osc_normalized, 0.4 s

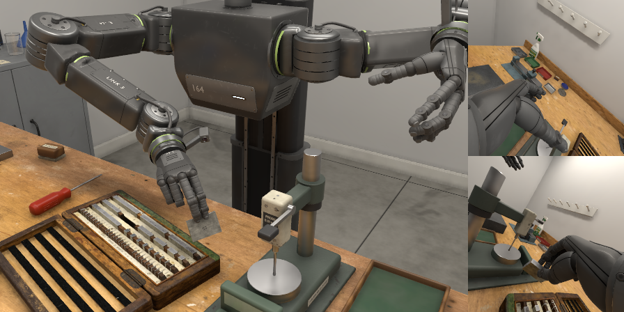R 446 197 121, 17 53 -83, 60 61 51, 4, tips 12 31 105, 20 48 106, 5 48 105, -8 36 47, -18 35 43. L 364 456 341, 62 -66 -42, -61 -75 27, 81, tips 13 10 103, 18 -89 104, 3 -89 105, -11 -90 102, -24 -88 86. Camera 928 601 525, -74 -52 -43, -57 82 0

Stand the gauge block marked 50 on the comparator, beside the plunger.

[0.001, 0.135, -0.006, 0.143, -0.146, 0.416, 1.00, 0.000, 0.000, 0.000, 0.000, 0.000, 0.000, 0.000, 0.000, 0.000, 0.000, 0.000, 0.000, 0.000, 0.000, 0.000, 0.000, 0.000, 0.000, 0.000, 0.000, 0.000, -1.00, 0.000, 0.000, 0.000, 0.000, 0.000, 0.000, 0.000, 0.000, 0.000, 0.000, 0.000, 0.000, 0.000, 0.000, 0.000]
